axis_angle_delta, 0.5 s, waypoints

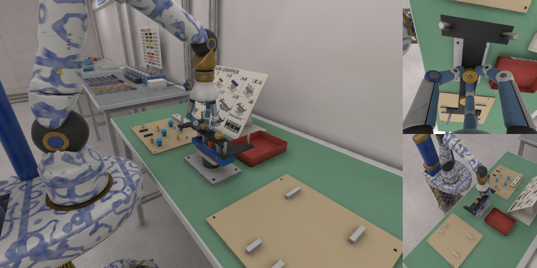R 448 -25 992, -1 0 -100, 92 -38 -1, 24, tips 0 -20 147, 17 9 146, -17 10 146. Base. Camera 92 -544 1269, 49 75 -44, 83 -56 -1

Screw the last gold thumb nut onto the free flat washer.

position: 0.0 0.0 0.1; rotation: 0.00 0.00 -1.00 64.6; gripper: 0.9; thumb: 0.0 0.9 -0.4; index: -1.2 -0.4 -0.6; middle: 1.0 -0.6 -0.6
base: 0.0 0.0 0.0
